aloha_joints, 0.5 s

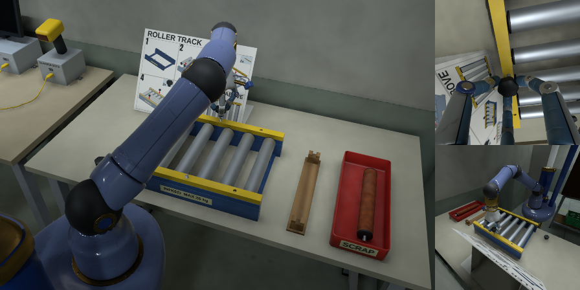R joints 34 55 54 67 -42 78 -126, 630 -76 133, 0 0 -100, -78 63 0, 31, tips 0 -22 147, 20 13 146, -20 12 146. Torso joints 537. Base. Camera -332 -387 841, 72 24 -65, 33 -94 2
[0.601, 0.953, 0.948, 1.162, -0.740, 1.365, -2.197, 0.22, 0.000, -0.022, 0.147, 0.020, 0.013, 0.146, -0.020, 0.012, 0.146, 0.537, 0.000, 0.000, 0.000]

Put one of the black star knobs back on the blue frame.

[0.602, 0.972, 0.934, 1.190, -0.751, 1.322, -2.187, 0.11, -0.001, -0.013, 0.142, 0.009, 0.005, 0.141, -0.011, 0.008, 0.142, 0.537, 0.000, 0.000, 0.000]
